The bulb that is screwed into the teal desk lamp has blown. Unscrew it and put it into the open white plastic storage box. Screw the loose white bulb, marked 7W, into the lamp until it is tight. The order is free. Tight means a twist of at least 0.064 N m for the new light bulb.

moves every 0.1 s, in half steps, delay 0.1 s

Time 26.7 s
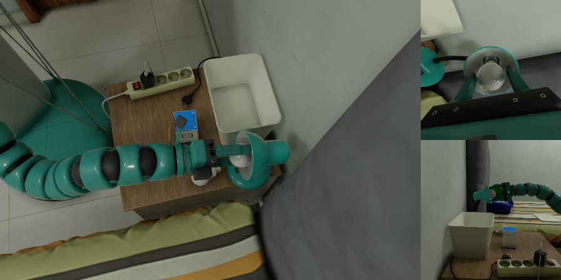C567 R523665311597519516522405479065e413683300

R500498502600518518500e506508509
R500498502601518516500
R498498502601520516500
R498496502601520516500
R500498502603520516500
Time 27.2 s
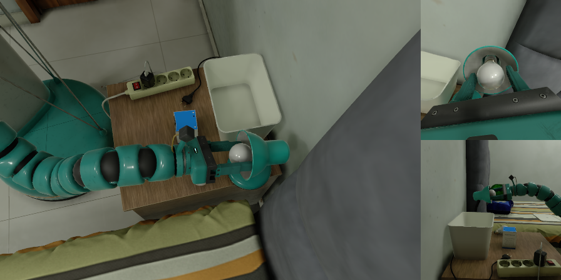C567 R523665311597519516521466408065e415686304

R500500502602520518500
R498500502600520518500
R498498502601520516500
R500498502601520516500
R500500502601518516500
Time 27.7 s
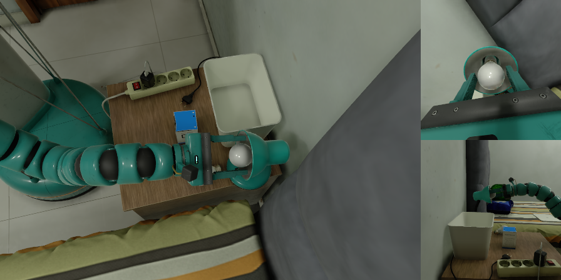C567 R522665311597518515502558418065e417687313

R500500502601518516500
R498500502600520518500
R498498502600520518500
R498496502601520516500
R500496502601520516500
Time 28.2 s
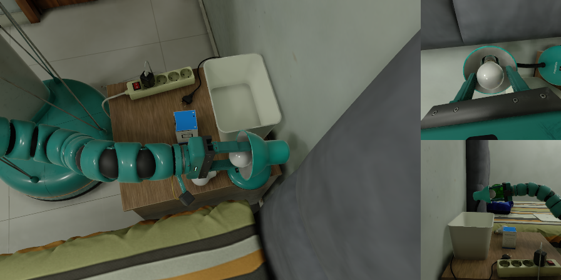C567 R522666311597519516481598501065e418683323

R500494502601520516500
R498496500601520516500
R498498502595518517500
R497500504559510510500
R498498502
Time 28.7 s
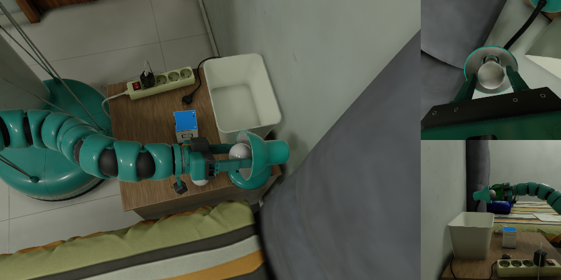C567 R522665311597519516476556579065e417676328

R500498500502500500500
R500498502500500500486
hold
hold
R500498502
